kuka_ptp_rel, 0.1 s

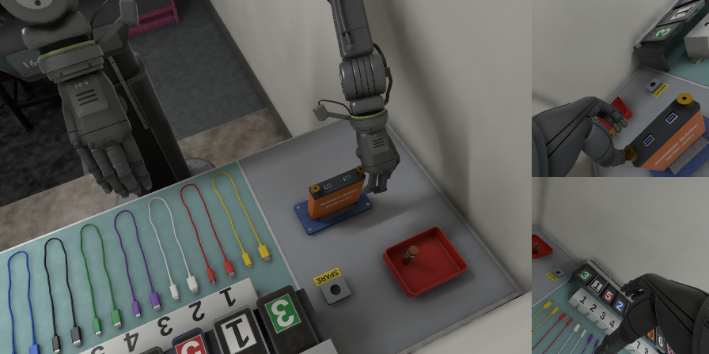R joints 137 5 -113 101 -84 67 -87, 469 77 379, 0 0 -100, 100 0 0, 81, tips 13 -10 103, 18 89 104, 3 90 105, -11 90 102, -24 88 86. L joints 58 80 -74 97 69 -40 21, 517 439 128, 0 1 -100, -100 7 0, 26, tips -1 -19 103, 20 -57 105, 5 -58 105, -9 -34 55, -18 -33 50. Torso joints 783. Base. Camera 805 147 774, -50 16 -85, 40 92 -6

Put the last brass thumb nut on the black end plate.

R: PTP_REL {A1 0.07, A2 0.11, A3 0.01, A4 0.17, A5 -0.02, A6 -0.01, A7 0.07}
L: PTP_REL {A1 -0.35, A2 0.67, A3 0.03, A4 1.14, A5 -1.97, A6 -0.49, A7 3.31}
L: GRIP(18.7)
L: SET_thumb({thumb_x 2.1, thumb_y -0.5, thumb_z -0.2})
